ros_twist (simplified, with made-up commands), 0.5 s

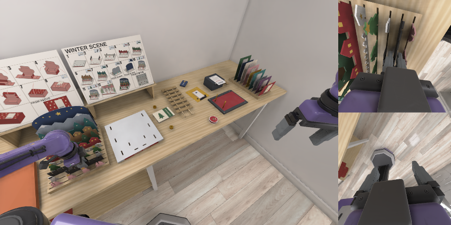R 400 -320 360, 0 0 -100, 0 -100 0, 94. L 316 461 52, 0 0 -100, -78 -62 0, 13. Base. Camera 129 13 701, 67 11 -74, 16 -99 0

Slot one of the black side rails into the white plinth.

right_twist: {linear: {x: 0.000, y: 0.000, z: 0.000}, angular: {x: 0.00, y: 0.00, z: 0.00}}
right_gripper: {position: 0.094}
left_twist: {linear: {x: 0.000, y: 0.000, z: -0.001}, angular: {x: 0.00, y: 0.00, z: 0.00}}
left_gripper: {position: 0.000}
cmd_vel: {linear: {x: 0.000, y: 0.000}, angular: {z: 0.000}}
